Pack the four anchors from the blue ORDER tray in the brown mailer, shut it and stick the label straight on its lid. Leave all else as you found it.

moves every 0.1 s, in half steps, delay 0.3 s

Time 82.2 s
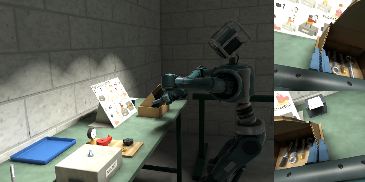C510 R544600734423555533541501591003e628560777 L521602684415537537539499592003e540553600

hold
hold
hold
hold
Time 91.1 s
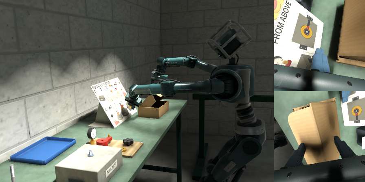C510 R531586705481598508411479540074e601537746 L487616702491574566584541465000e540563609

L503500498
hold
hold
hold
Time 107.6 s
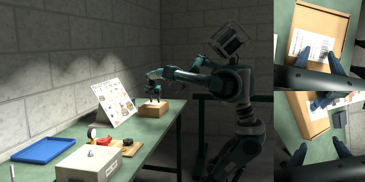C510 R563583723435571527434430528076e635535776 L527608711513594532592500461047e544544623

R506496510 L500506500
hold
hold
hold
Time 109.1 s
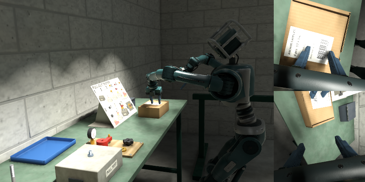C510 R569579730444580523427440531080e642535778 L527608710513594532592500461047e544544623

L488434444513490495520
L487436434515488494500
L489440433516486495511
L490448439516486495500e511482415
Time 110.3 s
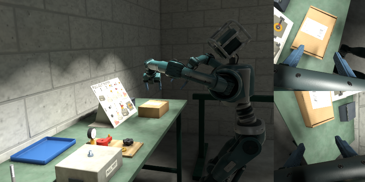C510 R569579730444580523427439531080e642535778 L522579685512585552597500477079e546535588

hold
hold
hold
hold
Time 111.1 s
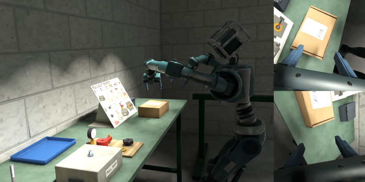C510 R569579730444580523427439531080e642535778 L522579686512585552597500477081e546535588

hold
hold
hold
hold
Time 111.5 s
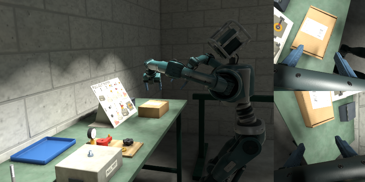C510 R569579730444580523427439531080e642535778 L522579686512585552597500477081e546535588

done
